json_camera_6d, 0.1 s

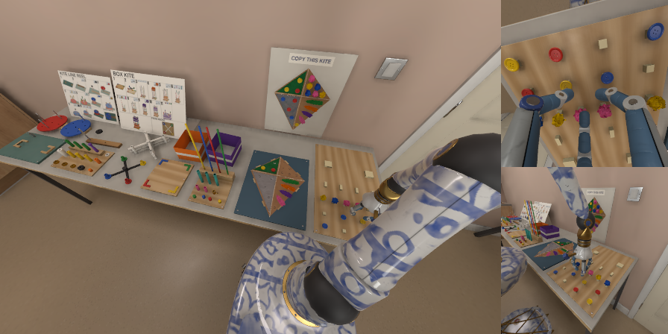R 482 201 733, -1 60 80, -56 -67 49, 38, tips 0 -27 146, 23 14 147, -23 13 146. Base. Camera 1520, 0 -60 -80
{"arm": {"position": [0.482, 0.201, 0.733], "rotation": [-0.829, 0.444, -0.341, -0.560, -0.668, 0.490], "gripper": 0.038, "thumb": [0.000, -0.027, 0.146], "index": [0.023, 0.014, 0.147], "middle": [-0.023, 0.013, 0.146]}, "base": [0.000, 0.000, 0.000]}

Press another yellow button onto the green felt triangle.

{"arm": {"position": [0.506, 0.221, 0.731], "rotation": [-0.829, 0.446, -0.338, -0.559, -0.665, 0.495], "gripper": 0.038, "thumb": [0.000, -0.027, 0.146], "index": [0.023, 0.014, 0.147], "middle": [-0.023, 0.013, 0.146]}, "base": [0.000, 0.000, 0.000]}
